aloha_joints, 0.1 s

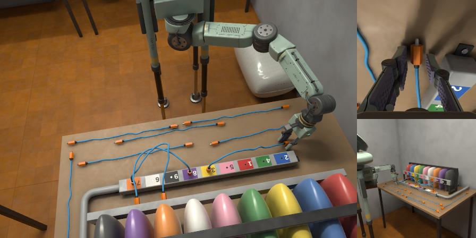R joints -71 98 99 63 -116 -86 -90, 736 356 27, 5 -25 -97, 98 18 0, 30. Torso joints 598. Base. Camera 1200 -120 1078, -53 4 -85, 16 99 -5
[-1.242, 1.714, 1.723, 1.101, -2.027, -1.495, -1.576, 0.25, 0.598, 0.000, 0.000, 0.000]

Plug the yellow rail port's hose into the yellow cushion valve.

[-1.243, 1.711, 1.724, 1.105, -2.024, -1.491, -1.579, 0.25, 0.598, 0.000, 0.000, 0.000]
